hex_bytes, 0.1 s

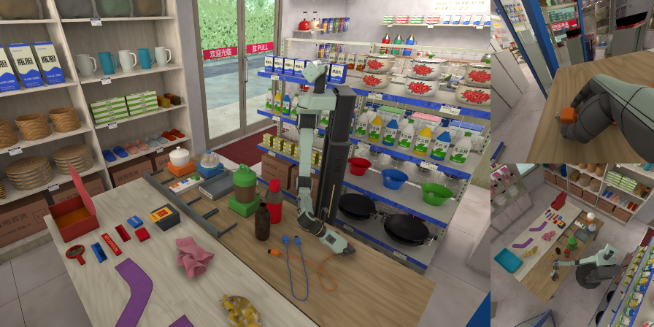R 500 1022 952, 66 68 31, 43 -1 -90, 26, tips 20 25 148, 19 87 150, 8 53 88, -13 48 78. Base. Camera 1043, -1 49 87, 100 1 0

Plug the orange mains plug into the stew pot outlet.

8027F87FA7C184B782C6A800800800800800800800800800800800800800800800
